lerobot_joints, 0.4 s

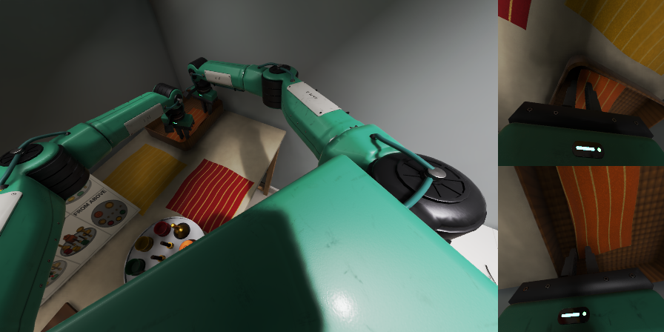R joints 80 18 -92 40 -92 76 -100, 812 -224 800, 6 4 -100, 84 53 7, 17. L joints 81 -2 -95 52 -99 80 -165, 706 -64 801, 6 4 -100, 65 75 7, 17. Torso joints 583. Base. Head -32 57. Camera 117 -38 1360, 46 -29 -84, -53 -85 0
{"right_j1.pos": 80.4, "right_j2.pos": 17.8, "right_j3.pos": -91.8, "right_j4.pos": 40.2, "right_j5.pos": -91.7, "right_j6.pos": 75.8, "right_j7.pos": -99.5, "right_grip.pos": 15, "left_j1.pos": 80.7, "left_j2.pos": -1.9, "left_j3.pos": -95.5, "left_j4.pos": 52.4, "left_j5.pos": -98.6, "left_j6.pos": 79.9, "left_j7.pos": -165.1, "left_grip.pos": 15, "t1.pos": 583.1, "forward.pos": 0.0, "left.pos": 0.0, "turn_left.pos": 0.0, "pan.pos": -31.8, "tilt.pos": 57.1}

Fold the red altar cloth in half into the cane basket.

{"right_j1.pos": 83.7, "right_j2.pos": 19.3, "right_j3.pos": -91.6, "right_j4.pos": 43.8, "right_j5.pos": -91.3, "right_j6.pos": 79.8, "right_j7.pos": -97.6, "right_grip.pos": 15, "left_j1.pos": 83.8, "left_j2.pos": -0.8, "left_j3.pos": -93.7, "left_j4.pos": 55.4, "left_j5.pos": -96.4, "left_j6.pos": 83.0, "left_j7.pos": -164.0, "left_grip.pos": 15, "t1.pos": 583.1, "forward.pos": 0.0, "left.pos": 0.1, "turn_left.pos": 0.0, "pan.pos": -31.8, "tilt.pos": 57.1}
